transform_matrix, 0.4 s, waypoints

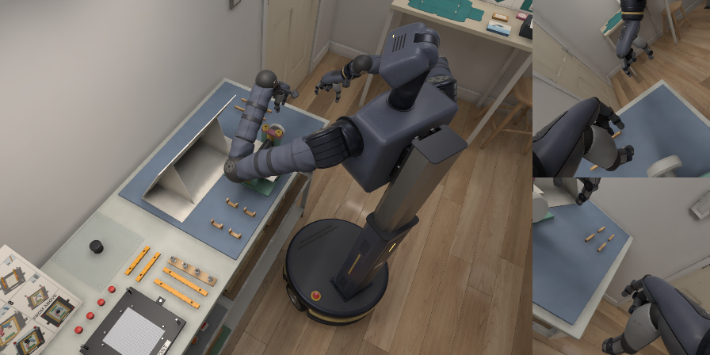R 461 -122 114, -1 -1 -100, 86 50 -1, 53, tips 15 1 125, 15 93 125, 6 43 74, -10 41 66, -21 39 59. L 457 119 173, 0 0 -100, -50 86 0, 18, tips 15 -24 124, 15 -70 126, 6 -44 74, -10 -40 66, -22 -39 59. Base. Camera -403 743 1194, 48 -32 -82, -51 -86 4
right matrix: -0.503 0.864 -0.006 0.461 0.864 0.503 -0.009 -0.122 -0.005 -0.010 -1.000 0.114; gripper: 0.053; thumb: 0.015 0.001 0.125; index: 0.015 0.093 0.125; middle: 0.006 0.043 0.074; ring: -0.010 0.041 0.066; little: -0.021 0.039 0.059
left matrix: -0.865 -0.502 0.004 0.457 -0.502 0.865 0.000 0.119 -0.004 -0.002 -1.000 0.173; gripper: 0.018; thumb: 0.015 -0.024 0.124; index: 0.015 -0.070 0.126; middle: 0.006 -0.044 0.074; ring: -0.010 -0.040 0.066; little: -0.022 -0.039 0.059
base: 0.000 0.000 0.000

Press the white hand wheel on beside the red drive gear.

done
